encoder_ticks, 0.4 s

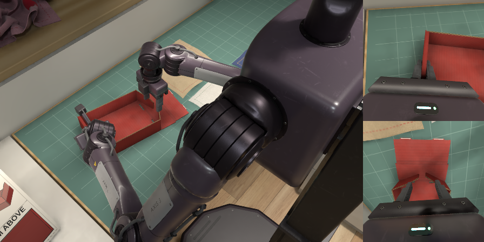R joints 17 -8 -19 76 -15 -95 -47, 506 -35 65, 0 1 -100, -99 13 0, 60. L joints 10 29 -29 84 -19 -40 -137, 574 193 26, 59 -12 -80, -21 -98 0, 10. Torso joints 820. Base. Camera -75 503 979, 39 -47 -79, -74 -67 3
2242,1959,1837,2917,1872,970,1511,60,2163,2375,1717,3005,1829,1588,491,10,820,0,0,2048

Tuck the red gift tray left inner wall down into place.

2244,1960,1835,2909,1873,974,1512,61,2159,2376,1698,2980,1870,1634,468,8,819,0,0,2048
